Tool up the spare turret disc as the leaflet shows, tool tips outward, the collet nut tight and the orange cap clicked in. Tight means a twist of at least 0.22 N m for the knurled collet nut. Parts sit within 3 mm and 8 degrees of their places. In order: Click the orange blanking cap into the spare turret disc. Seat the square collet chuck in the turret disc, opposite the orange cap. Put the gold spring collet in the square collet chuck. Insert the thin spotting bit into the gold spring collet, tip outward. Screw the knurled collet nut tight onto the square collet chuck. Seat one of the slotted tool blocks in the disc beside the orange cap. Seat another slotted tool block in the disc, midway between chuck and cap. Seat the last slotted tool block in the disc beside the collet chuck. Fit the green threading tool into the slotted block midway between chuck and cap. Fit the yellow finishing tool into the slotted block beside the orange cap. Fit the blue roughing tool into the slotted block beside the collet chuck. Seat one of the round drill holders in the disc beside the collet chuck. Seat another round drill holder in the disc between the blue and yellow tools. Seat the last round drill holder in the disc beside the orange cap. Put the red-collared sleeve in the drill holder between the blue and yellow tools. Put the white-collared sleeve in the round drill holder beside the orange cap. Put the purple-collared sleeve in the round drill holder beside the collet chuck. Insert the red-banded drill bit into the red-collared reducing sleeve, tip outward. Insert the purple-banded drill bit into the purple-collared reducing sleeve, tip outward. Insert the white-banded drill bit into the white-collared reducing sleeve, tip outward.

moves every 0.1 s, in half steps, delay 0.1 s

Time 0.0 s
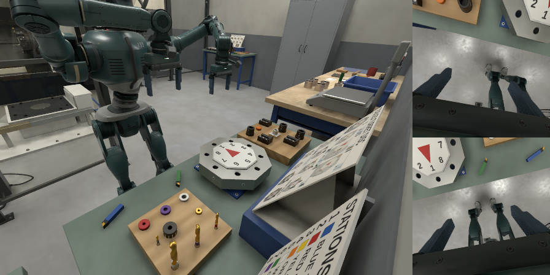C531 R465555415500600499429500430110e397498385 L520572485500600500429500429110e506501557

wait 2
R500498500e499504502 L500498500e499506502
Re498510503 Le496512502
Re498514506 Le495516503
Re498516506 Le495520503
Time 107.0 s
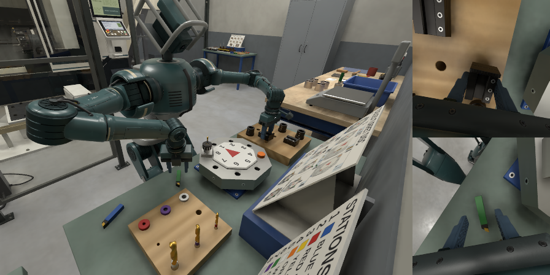C531 R478627392499598522600500507052e418550341 L582618457501600499422500438046e572566532

L486430486500538500500
L473442473500560500500
L462458462500578500500e511480460
L454470455500588500500e509486451
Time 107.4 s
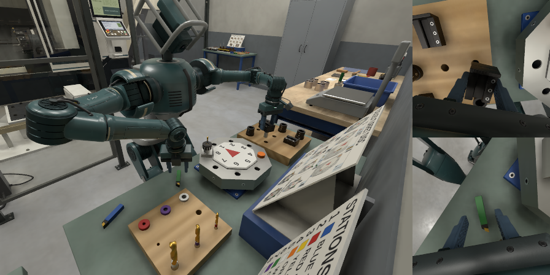C531 R478627392499598522600500507052e418550341 L577605453501600499406500467046e573562529

L449478452500590500500e508492448
L446486452500590500500e507494444
L449488452500590500500e505496443
L451490456500582500500e502498446
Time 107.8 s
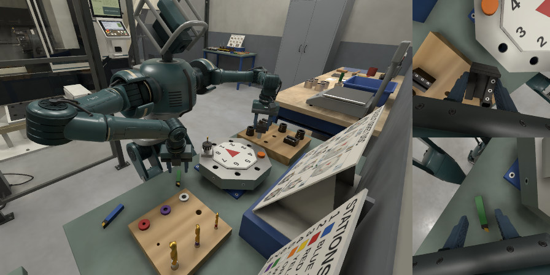C531 R478627392499598522600500507052e418551341 L567602442500600499406500533046e576560518

L454494458500568500500e500496446
L460498463500546500500e499496456
L470502473500522500500
L481504485
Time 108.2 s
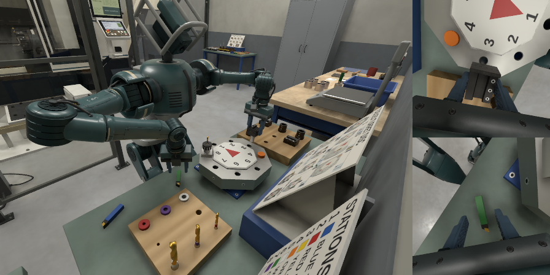C531 R478627392499598522600499507052e418551341 L558602433500600500429500570046e576560506

L491508493
L497504498
hold
hold
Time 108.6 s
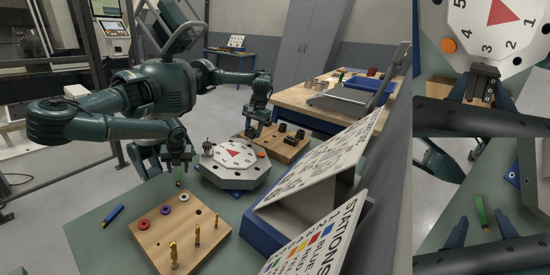C531 R478627392499598522600500507052e418551341 L556604432500600500429500571046e576560503

hold
L502504501
L502512501
L500516503
L499518502
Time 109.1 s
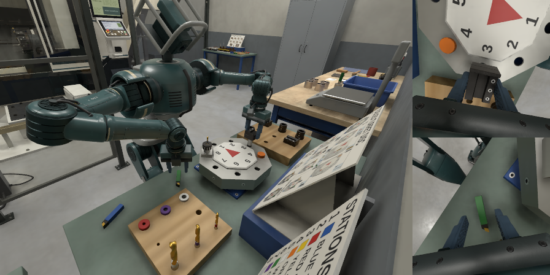C531 R478627392499598522600500507052e418551341 L556606432500600500429500571046e576561504

L500528500
L500538500
L500532500
L500522500
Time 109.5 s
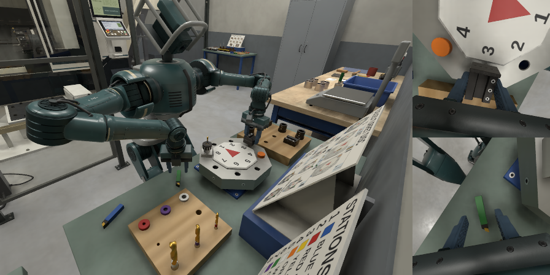C531 R478627392499598522600500507052e418551341 L556613432500600500429500571046e576565504

L499512502
L500506500
L500502500
hold
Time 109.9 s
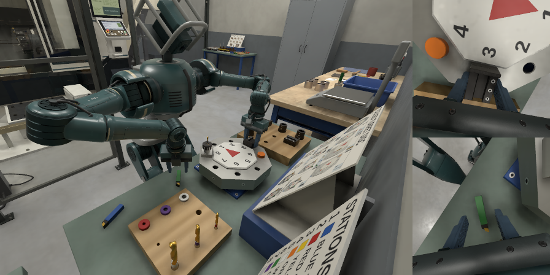C531 R478627392499598522600500507052e418551341 L557616432500600500429500571046e576567505

hold
L500500500500500500531
hold
hold
hold
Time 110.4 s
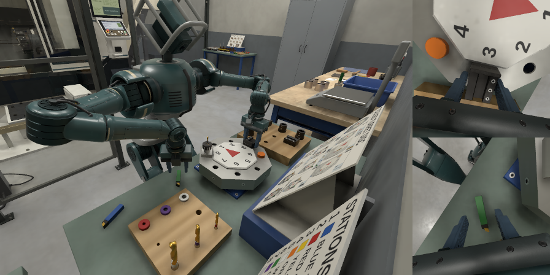C531 R478627392499598522600499507052e418551341 L557616432500600499429501571056e576567505

hold
hold
L499490502
L499472502
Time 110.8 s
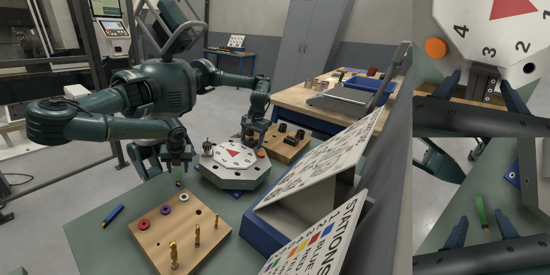C531 R478627392499598522600500507052e418551341 L557616432500600500429500571077e576567505

L504454501
L513442503
L534448512
L565470524e503482535
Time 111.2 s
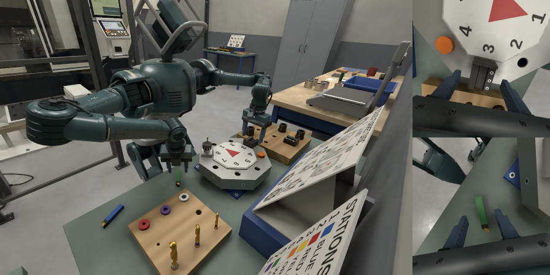C531 R477627392499598522600499507052e418551341 L558607433500600500429501571077e576563505

L592492535e501492550
L607504539e500498551
L613510541
L616512541
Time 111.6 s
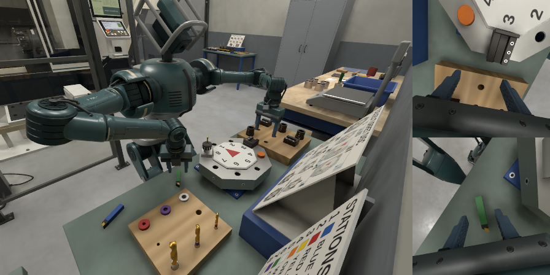C531 R478627392499598522600499507052e418551341 L575604440500600499429500571077e576561514

L614514543
L613514541
L601514537500502497500
L582514529
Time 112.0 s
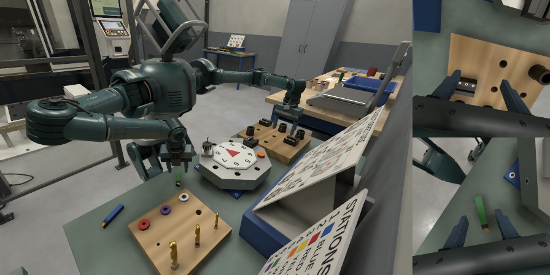C531 R477627392499598522600499507052e418550341 L600606449499600499429500571077e575562520

L559514522
L538514513
L521512506
L509510502
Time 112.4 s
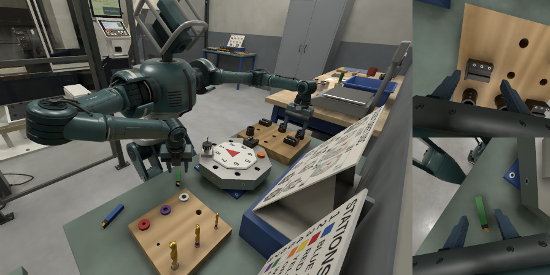C531 R478627392499598522600499507052e418550341 L613609455500600499430501571077e575563520

L503508500
hold
hold
hold
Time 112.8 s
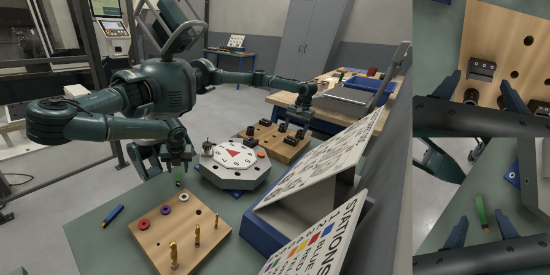C531 R478627392499598522600499507052e418550341 L614611455500600499430501571077e575564519

L500514500
L500532500500498500500e501504498
L500544500
L501542498
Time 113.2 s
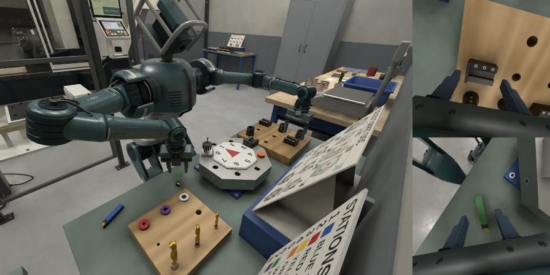C531 R478627392499598522600500507052e418551341 L614616455500600499429501571077e575565519

L500534500
L500524500
L500514500
L500508500
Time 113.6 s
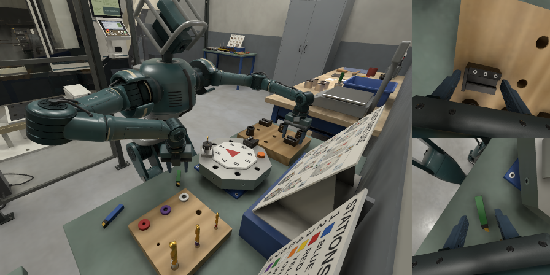C531 R478627392499598522600499507052e418551341 L615622455500600499429501571077e575567519

L500504500
hold
hold
hold
L500500500499500502460
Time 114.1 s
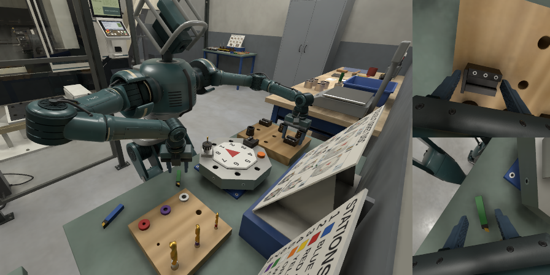C531 R478627392499598522600499507052e418551341 L615623455500600499429501571077e575568519

L500500500499500502460
L500500500500500500460
L500500500503500500460
L500500500500500500490
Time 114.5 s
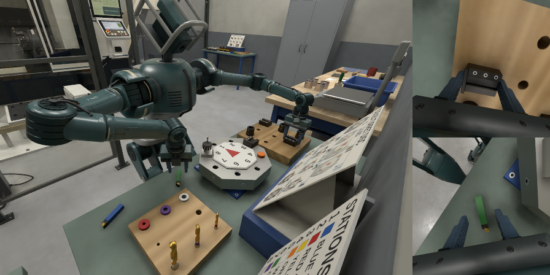C531 R478627392499598522600499507052e418551341 L615623455500600499429501571063e575568519

L500500500500500500490
L500488500500500500490
L500470500
L501446498
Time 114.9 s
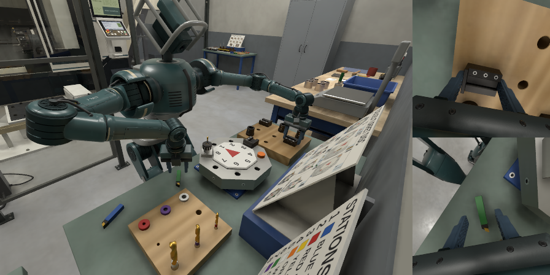C531 R478627392499598522600500507052e418551341 L614623455499600499429500571063e575568519

L501432498
L490424490500490500500
L471422472500470500500
L447430450500450500500e501470473
